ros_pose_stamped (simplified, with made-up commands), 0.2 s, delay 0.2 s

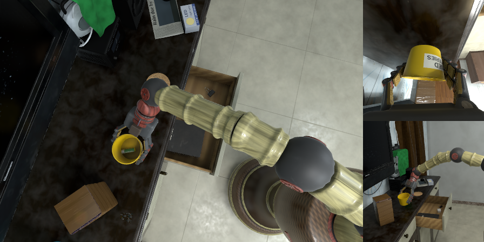R 588 -614 1027, 64 28 -72, -51 85 -12, 94. Camera 447 -476 1890, -9 -16 -98, -87 49 0
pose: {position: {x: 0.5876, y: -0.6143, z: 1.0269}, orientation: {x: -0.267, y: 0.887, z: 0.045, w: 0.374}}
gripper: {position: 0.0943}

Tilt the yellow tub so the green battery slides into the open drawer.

pose: {position: {x: 0.4822, y: -0.6015, z: 1.0277}, orientation: {x: -0.383, y: 0.882, z: 0.054, w: 0.268}}
gripper: {position: 0.0925}
